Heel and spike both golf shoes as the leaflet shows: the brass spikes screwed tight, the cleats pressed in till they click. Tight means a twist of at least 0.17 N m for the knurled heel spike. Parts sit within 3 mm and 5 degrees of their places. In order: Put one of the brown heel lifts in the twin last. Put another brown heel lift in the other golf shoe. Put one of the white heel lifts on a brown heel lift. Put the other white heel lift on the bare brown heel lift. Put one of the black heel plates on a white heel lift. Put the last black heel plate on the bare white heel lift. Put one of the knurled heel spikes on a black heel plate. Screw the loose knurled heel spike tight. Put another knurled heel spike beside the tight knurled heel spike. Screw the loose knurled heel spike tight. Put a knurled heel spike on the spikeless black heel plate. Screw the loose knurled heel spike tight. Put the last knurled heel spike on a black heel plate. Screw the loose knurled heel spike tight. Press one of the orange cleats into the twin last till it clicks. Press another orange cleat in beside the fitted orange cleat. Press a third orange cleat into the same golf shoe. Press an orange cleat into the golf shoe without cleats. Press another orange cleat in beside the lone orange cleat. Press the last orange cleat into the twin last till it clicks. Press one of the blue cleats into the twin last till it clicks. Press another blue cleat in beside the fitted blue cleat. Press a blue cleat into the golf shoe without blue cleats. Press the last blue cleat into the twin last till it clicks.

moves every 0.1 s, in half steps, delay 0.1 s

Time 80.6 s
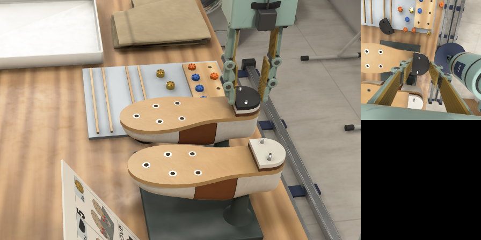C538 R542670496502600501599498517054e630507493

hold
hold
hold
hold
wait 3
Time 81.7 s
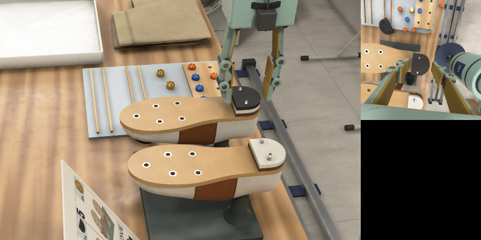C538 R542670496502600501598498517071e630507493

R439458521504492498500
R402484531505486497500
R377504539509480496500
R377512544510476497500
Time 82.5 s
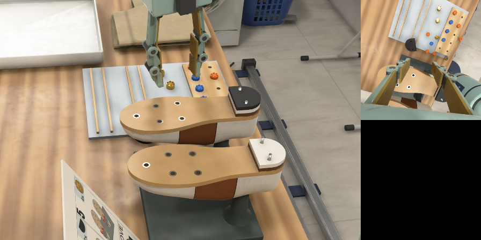C538 R504669509506599511590490542071e598516495

R443614520512474501500
R452612515510478502500
R462596514508482503500
R470582511506486504500
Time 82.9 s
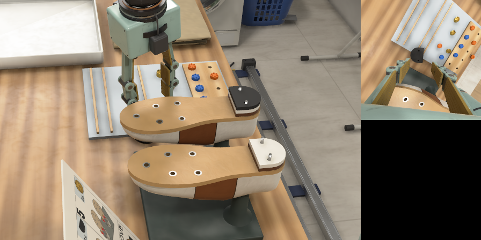C538 R492691513507598518582484556071e575527495

R481562507504492503500
R490546503502496504500
R497524499
hold
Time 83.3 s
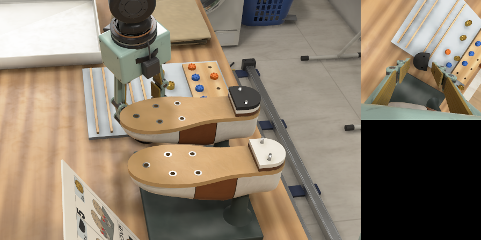C538 R489703515506598520579483559071e564534495

R500500500
hold
hold
hold
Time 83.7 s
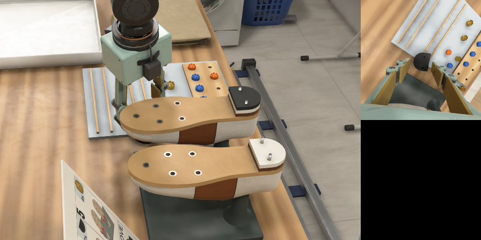C538 R489704515505598520579484559071e564534495

R503504501506498504500
R503510501510498506500
R504518500511498508500
R504524503508498507500
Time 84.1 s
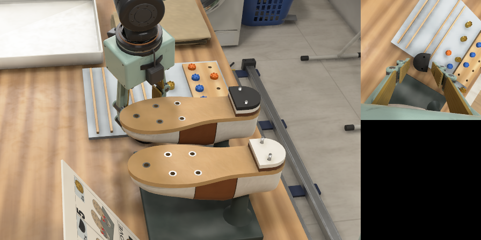C538 R489705515502597524579484560071e565534493

R502526504505498506500
R500524504
R499520507
R498516505
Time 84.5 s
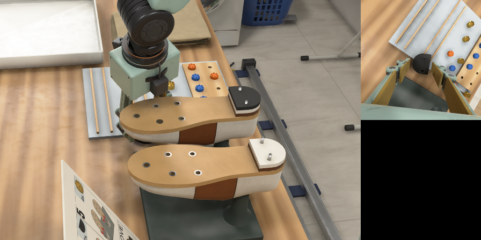C538 R489710516498596528579484560071e563535492

R499510503
R501506502
hold
hold
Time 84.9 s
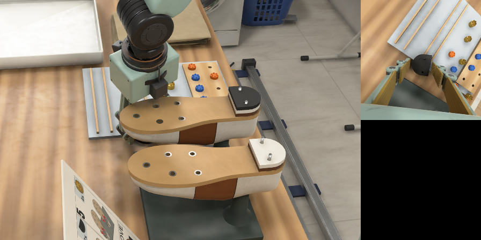C538 R489712516498596527579484560071e561536493

hold
R500500500500500500476
hold
hold
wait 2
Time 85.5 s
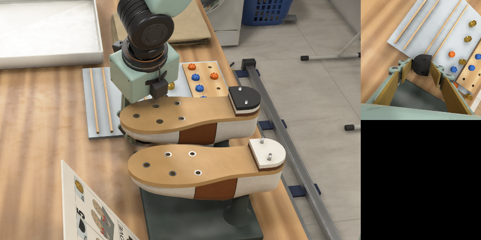C538 R489712516498596527579484560058e561536493

hold
hold
hold
R500470500499496498500
R502438499498492496500
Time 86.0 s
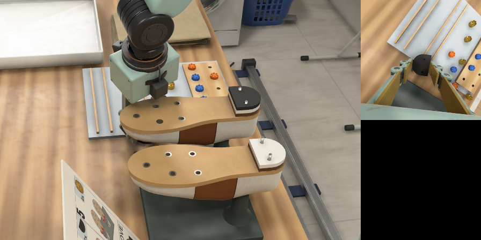C538 R489712516498596527579484560054e561536493

R504402496498476492500
R503388496496460488500
R506380495497446486500
R508384494496440484500
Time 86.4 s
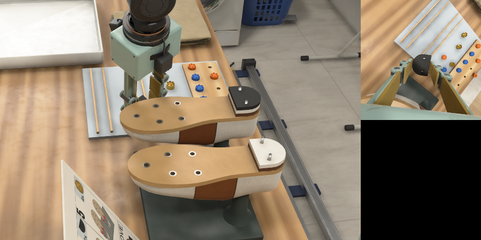C538 R490695516498597526567482572054e574528493

R509390491497436481500
R509394491497434481500
R520402481497430481500
R541420462497424481500
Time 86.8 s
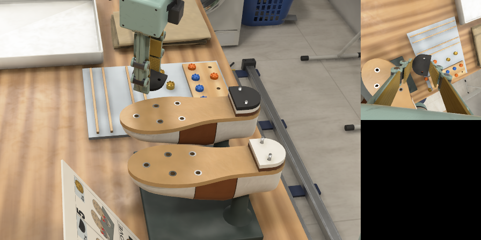C538 R492671514497597523526479594054e590520493

R560444441497420481500
R573472428496416482500
R579494420495416480500
R583506416493416481500
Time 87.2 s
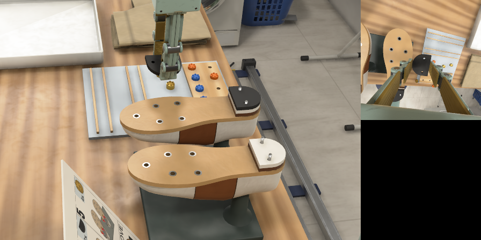C538 R503659504496598520469480593054e606513490

R583506416493416481500
R586504417493416481500
R589504413492416484500
R593506409492418484500
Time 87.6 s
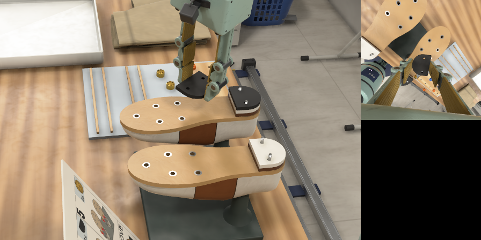C538 R520660487496599517419487558054e619510486

R593506409491422487500
R588506412491430487500
R581506421492444488500
R569508432493458490500
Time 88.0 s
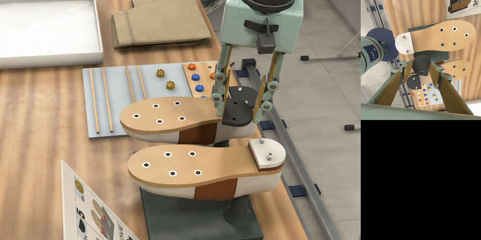C538 R538661468495599513400495506054e633507485

R555512448494470492500
R534516465494482492500
R520518481495490494500
R507512492
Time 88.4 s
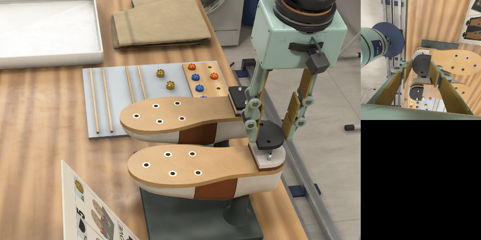C538 R549663457496599510402498483054e639506484

R504504498
hold
hold
R500502500
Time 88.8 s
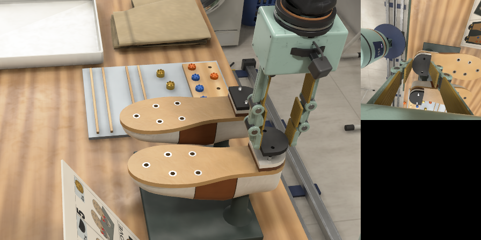C538 R551664456498600509402500481054e638507484

R497504499
R497506499
R500508500
R501510502
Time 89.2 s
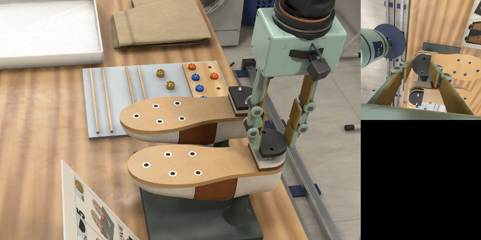C538 R550665456498600509402500481054e637507484

R500512500
R500512500
R500510500
R500510500
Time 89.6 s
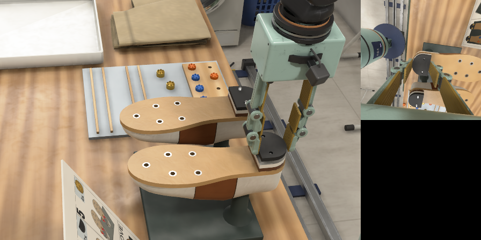C538 R550668456498600509402500481054e635507483

R500510500
R500510500
hold
hold
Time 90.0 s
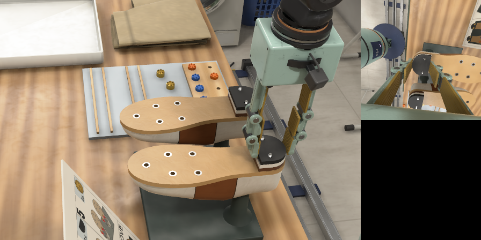C538 R550670456498600509402500481054e634507482

R500502500500500500516
hold
hold
hold
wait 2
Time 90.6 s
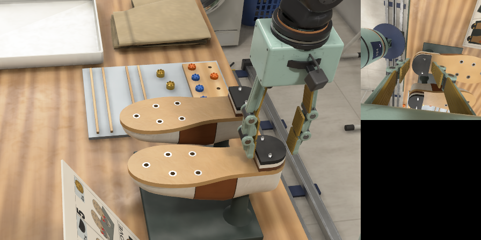C538 R550670456498600509402500481071e633507482

hold
hold
R499472507500500500463
R500448522
R498446559497496499500
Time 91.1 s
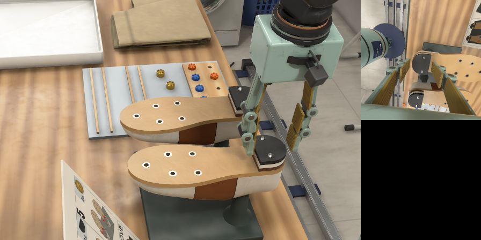C538 R550666457498600509402500481070e635507483

R493468593497492499500
R491482612499490498500
R495488612502490499500
R494492608504490498500
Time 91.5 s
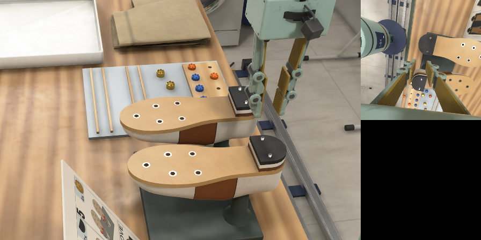C538 R549660476498600505403499476034e644506489

R495492607504488498500
R495492606504488500500
R495496607504486500500
R494500608504486500500
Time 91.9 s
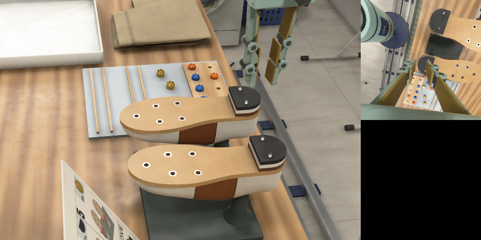C538 R548658497498600502405499467034e646506492

R493528602505486497500
R495564589505484497500
R495602567505484497500
R500618549504484500500
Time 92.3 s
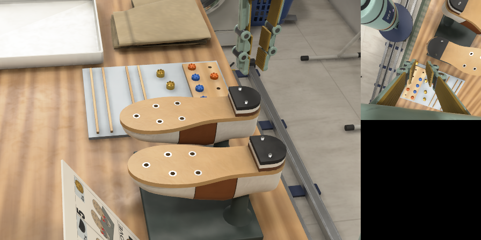C538 R546666517500600500410500457034e638506496

R500622536504486500500
R500616531503488501500
R500602527504490503500
R500588522504492503500
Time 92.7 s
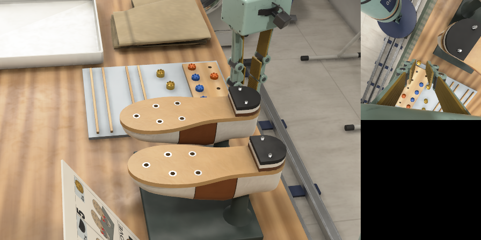C538 R546690524501600499414500449034e616511504

R498568514504494503500
R500550509
R502530504
hold
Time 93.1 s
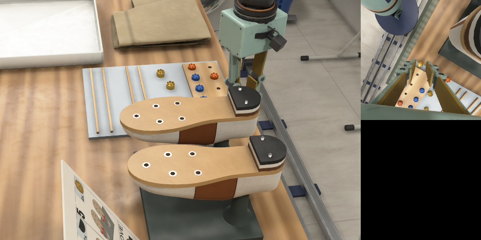C538 R546704527500600499416500446034e602516509

R502502499
R502500499500500500500
hold
hold
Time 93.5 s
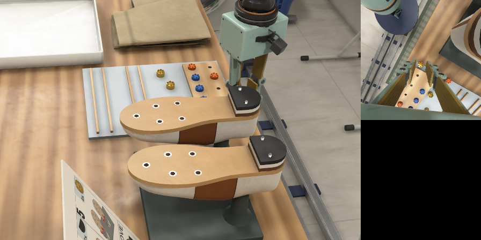C538 R546704527500600500416500446034e600516510

R500502500
R498512501
R496524502
R496532502
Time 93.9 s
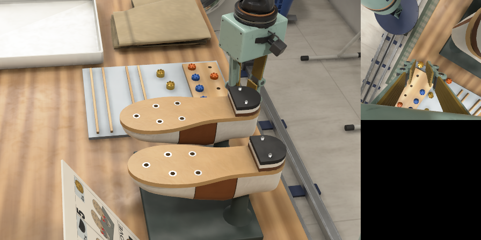C538 R546706527500600500416500446034e599517510

R498530501
R500524500
R500518500
R500512500
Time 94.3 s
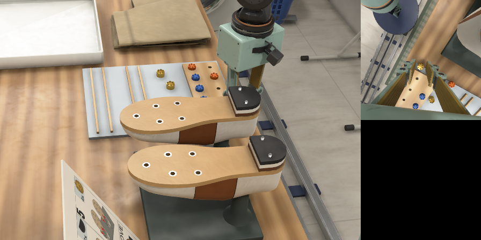C538 R545712527500600500416500446034e593520512

hold
hold
R500500500500500500476
hold
hold
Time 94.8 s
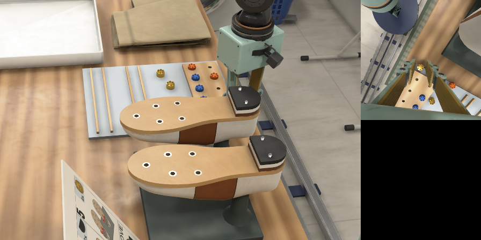C538 R545713527500600500416500446034e591521513

hold
hold
hold
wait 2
R500472500500498500500
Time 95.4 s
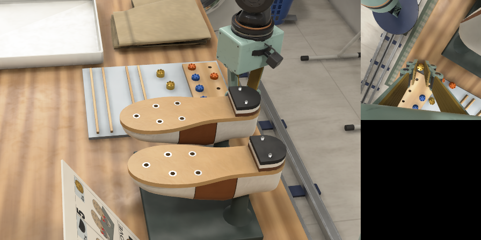C538 R545713527500600500416500446020e591521513

R500440496500494500500
R500408487500486500500
R496394479500476500500
R496384470499466498500
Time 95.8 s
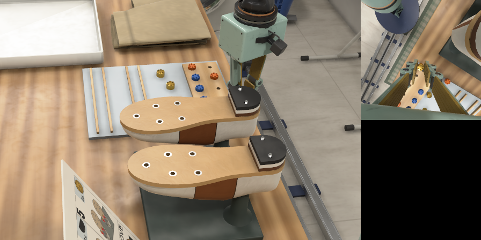C538 R545702526499600500419499442020e602515509

R494378465499460498500
R492378462498458496500
R493382459498456496500
R490400449496460497500
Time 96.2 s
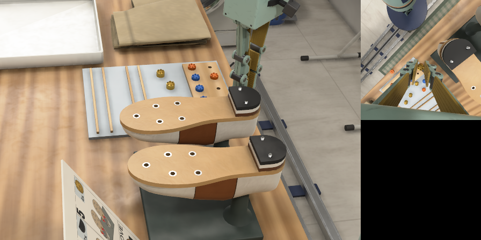C538 R544677520499600501437500422020e625508499

R490420436496466497500
R486458431496474497500
R489492434496480497500
R490518453496488500500
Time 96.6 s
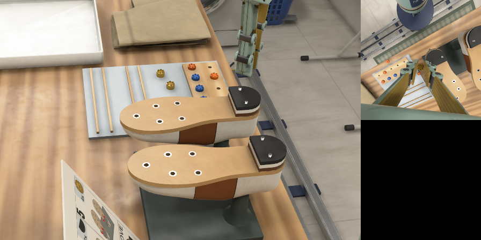C538 R542661508500600502458502409020e637506494

R496526473
R497518490494498501500
R499508498
hold
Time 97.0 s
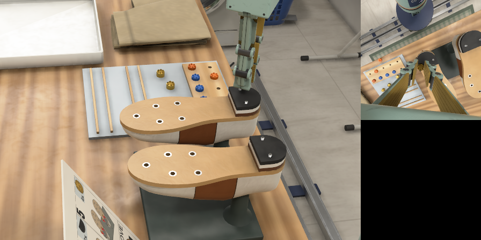C538 R541664501500600500463500407020e634507494

hold
hold
R500502500
R499506498
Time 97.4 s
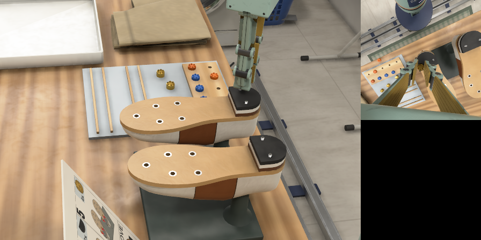C538 R541664501500600500463500407020e634507494

R499508498
R500510500
R501510502501500502500
R500510500
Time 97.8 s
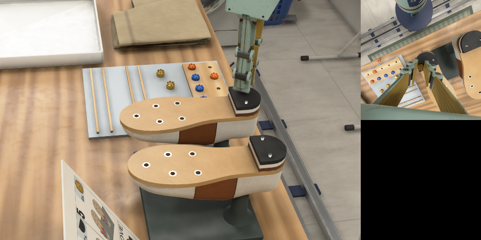C538 R541666501500600500463500407020e632507494

hold
R500500500
hold
hold
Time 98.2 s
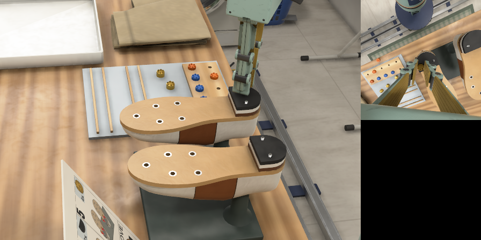C538 R541667501499600500463500407020e632507494

hold
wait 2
R500500500500506500500
R499500498500534500500
R498500496500564500500
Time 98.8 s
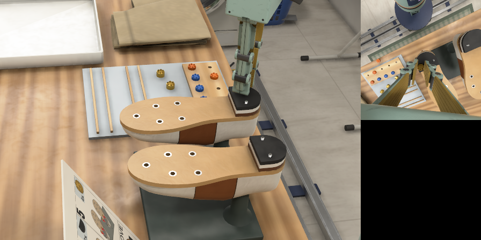C538 R541667501499600500460500408020e632507494

R498500496500580500500
R498500496497582499500
R496500497497582499500
R496500497498582501500
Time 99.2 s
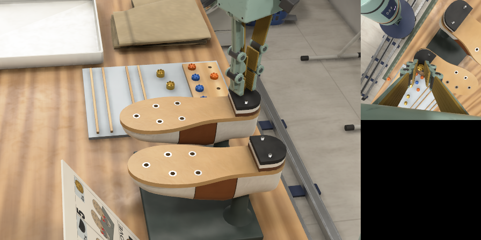C538 R540667500500600500417500444020e631507494

R497500499500582500500
R497500499500582500500
R496500500500584500500
R496500500500586500500
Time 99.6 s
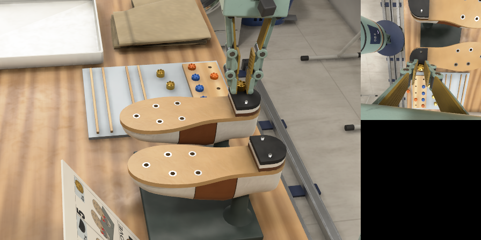C538 R540667500500600500400500501020e631507494

R496500502500586500500
R496500502498586501500
R496500502500586500500
R497500504500586500500
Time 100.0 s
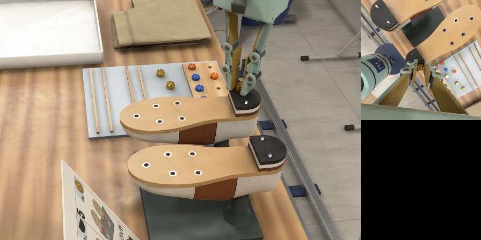C538 R539667500500600500420500559020e630508494

R497500504500586500500
R497500504500586500500
R500500504500586500500
R500500504500586500500
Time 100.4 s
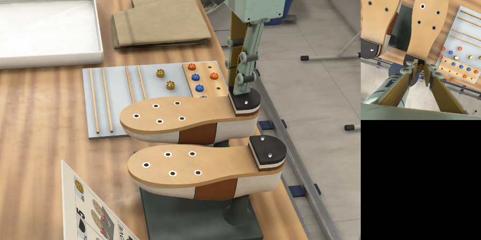C538 R538667501500600500470500595020e629508494

R500500504500586500500
R500500504502586499500
R500500504502586499500
R502500504500586500500
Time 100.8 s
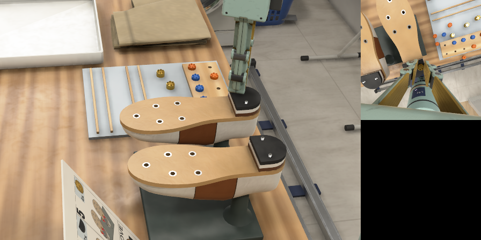C538 R538667502500600500531500595020e629508494

R502500504500586500500
R504500503500586500500
R504500503502586499500
R504500503500586500500
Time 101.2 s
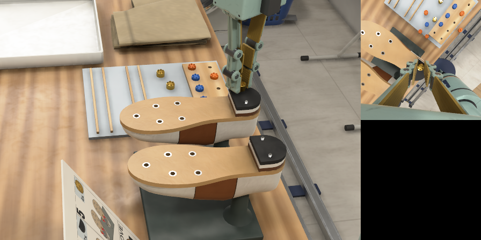C538 R539667503500600500581500559020e629508494

R505500502500586500500
R505500502500586500500
R504500500500586500500
R504500500500586500500
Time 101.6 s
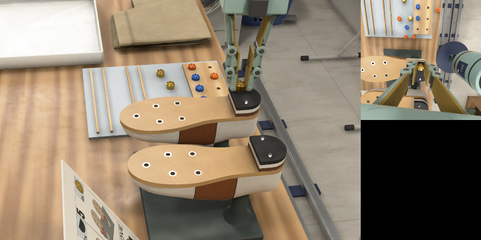C538 R540667503500600500600500500020e630507494

R504500500500584500500
R504500500500582500500
R504500498500582500500
R504500498500584500500
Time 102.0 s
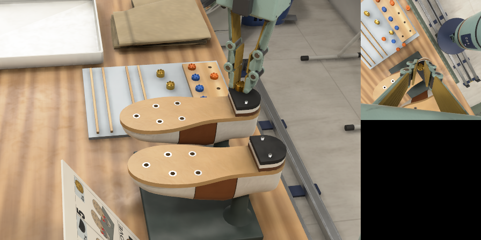C538 R540667503500600500582500443020e631507494

R504500498500582500500
R503500496500582500500
R503502496498578501510
R502500499498552501509
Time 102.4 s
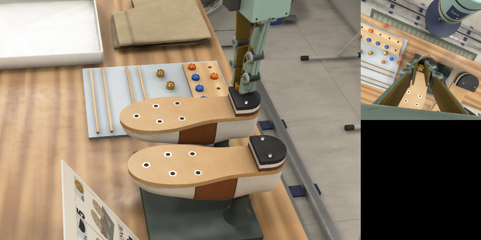C538 R541667502500600501536501407020e631507494

hold
R499500498
R499500498500492500500
R495500498500464500500
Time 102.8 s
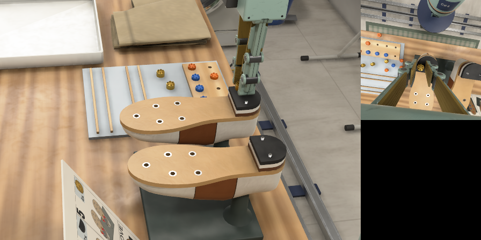C538 R541667502500600500521500402029e632507494

R490498498500434500500
R490500498502416499500
R497500499502414499500
R500500500500416500500
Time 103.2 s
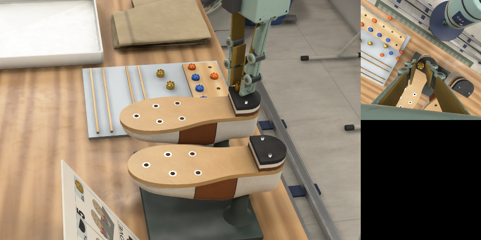C538 R540667502500600500563500422029e630507494

R501500502500416500500
R500500500500418500500
R500500500500418500500
R500498500500418500500
